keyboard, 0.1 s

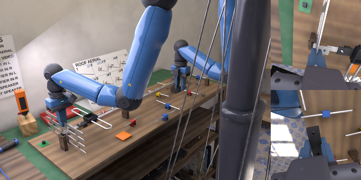R 221 529 1287, 0 100 0, -72 0 69, 27. L -329 528 943, 0 100 0, 70 0 71, 3. Base. Camera 666, -2 38 92, 100 4 0

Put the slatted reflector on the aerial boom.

R> x26 L> d1 f2 x3
